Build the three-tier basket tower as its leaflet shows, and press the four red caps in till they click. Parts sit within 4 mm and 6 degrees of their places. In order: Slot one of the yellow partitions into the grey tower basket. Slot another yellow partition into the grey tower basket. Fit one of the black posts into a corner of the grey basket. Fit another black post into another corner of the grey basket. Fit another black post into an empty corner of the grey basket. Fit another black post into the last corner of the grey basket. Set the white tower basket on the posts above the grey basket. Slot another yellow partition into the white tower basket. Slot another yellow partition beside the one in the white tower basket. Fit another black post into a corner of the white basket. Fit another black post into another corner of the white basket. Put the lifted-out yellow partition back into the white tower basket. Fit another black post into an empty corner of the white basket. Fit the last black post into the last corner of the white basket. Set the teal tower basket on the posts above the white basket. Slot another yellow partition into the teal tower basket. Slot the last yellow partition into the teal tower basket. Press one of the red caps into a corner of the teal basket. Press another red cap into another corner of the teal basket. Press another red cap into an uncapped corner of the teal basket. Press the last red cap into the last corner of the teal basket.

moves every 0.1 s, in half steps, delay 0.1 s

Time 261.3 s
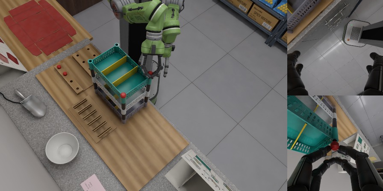C561 R520712391499582442600500498016t518484647i518516646m482506645r482495646e488705482 L539764446493600500497500600126t518591635i518409635m482408635r482591635e555726518

Ri502479491
Ri502479491
Ri502479491
R499500498499500503500i502479491
R499504498i502479491
R500504500i502479491
R499506503i502479491
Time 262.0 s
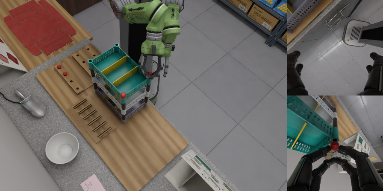C561 R520713390498581442600501498016t518484647i518516646m482506645r482495646e489705481 L539764446493600500497500600126t518591635i518409635m482408635r482591635e555726518

R497508503i502479491
R497510503i502479491
R497510503i502479491
R497510503i502479491
R499510503i502479491
